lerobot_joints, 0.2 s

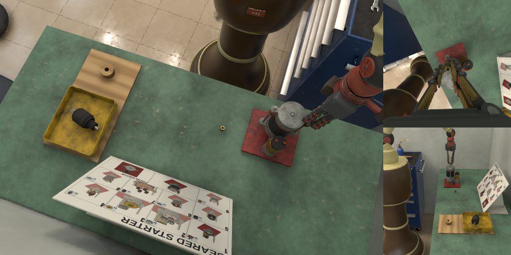R joints -21 21 35 88 0 36 135, 568 204 1052, 0 0 -100, 91 -41 0, 22. Torso joints 409. Base. Camera 871 -75 1741, -27 -5 -96, -23 97 1
{"j1.pos": -20.6, "j2.pos": 20.9, "j3.pos": 34.9, "j4.pos": 87.6, "j5.pos": 0.2, "j6.pos": 36.1, "j7.pos": 135.0, "grip.pos": 17, "t1.pos": 409.1, "forward.pos": 0.0, "left.pos": 0.0, "turn_left.pos": 0.0}

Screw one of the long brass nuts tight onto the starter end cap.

{"j1.pos": -20.6, "j2.pos": 21.0, "j3.pos": 34.9, "j4.pos": 87.5, "j5.pos": 0.2, "j6.pos": 36.3, "j7.pos": 104.5, "grip.pos": 17, "t1.pos": 409.1, "forward.pos": 0.2, "left.pos": 0.0, "turn_left.pos": 0.0}
